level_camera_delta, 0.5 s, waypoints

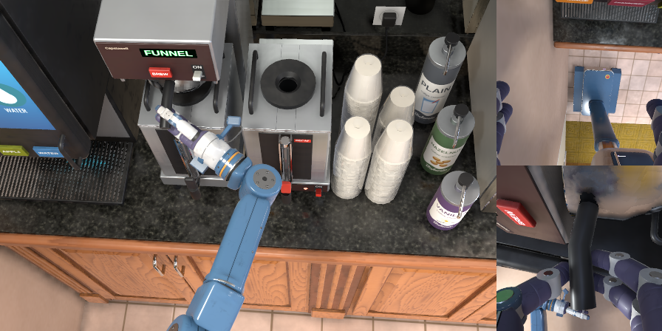R -239 988 562, -77 -17 61, 0 96 26, 11, tips 0 -14 144, 12 17 147, -12 11 145. L -778 1025 470, 0 100 0, 100 0 -8, 126, tips 0 75 145, 12 -74 147, -12 -74 147. Camera 1513, -7 91 41, 100 8 0

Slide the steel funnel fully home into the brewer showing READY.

R506502509500501500489t500520490i500478491m500490496 L503501502500500500500
